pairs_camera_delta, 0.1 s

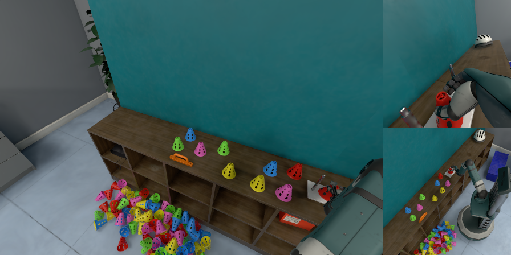R 686 291 818, 18 -10 98, 98 14 -16, 41, tips 15 19 125, 21 74 125, 4 74 125. Base. Camera 834, 0 -76 -65

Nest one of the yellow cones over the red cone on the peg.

position x=-1 y=-14 z=-15 grip=-1 thumb thumb_x=+0 thumb_y=+0 thumb_z=+0 index index_x=+0 index_y=-1 index_z=+0 middle middle_x=+0 middle_y=+0 middle_z=+0 | base forward=+0 left=+0 turn_left=+0.0
